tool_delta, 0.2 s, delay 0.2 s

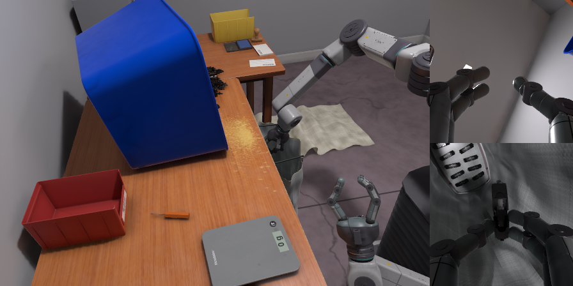R 170 998 1112, -31 93 20, -94 -34 10, 13, tips 0 -15 145, 12 15 147, -12 15 147. L 276 585 520, -9 -81 58, -92 30 26, 28, tips 0 23 145, 12 -22 146, -12 -22 146. Camera 1512, -5 64 77, 100 8 0

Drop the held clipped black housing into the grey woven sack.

R500500500500500500510t500494500i500506500m500506500 L500500500500500500499t500500500i500500500m500501500
